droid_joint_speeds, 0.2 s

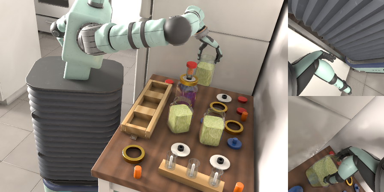R joints 114 55 -87 106 -139 96 -116, 561 -99 993, 0 1 -100, 98 -22 0, 59, tips 13 2 104, 18 74 105, 3 73 105. L joints -44 24 -6 97 96 -40 -96, 53 285 513, 0 0 -100, -65 76 0, 81, tips 13 10 103, 18 -89 104, 3 -89 105. Torso joints 182. Base. Camera 183 -1212 1521, 9 83 -55, 100 -5 8

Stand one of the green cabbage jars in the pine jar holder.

[0.61, 0.02, -0.09, 0.17, 0.15, 0.94, 0.36, 0.45, 0.000, 0.000, 0.000, 0.000, 0.000, 0.000, 0.000, 0.000, 0.000, 0.00, 0.00, 0.00, 0.00, -0.01, 0.00, 0.01, 0.00, 0.000, 0.000, 0.000, 0.000, 0.000, 0.000, 0.000, 0.000, 0.000, 0.000, 0.000, 0.000, 0.00]
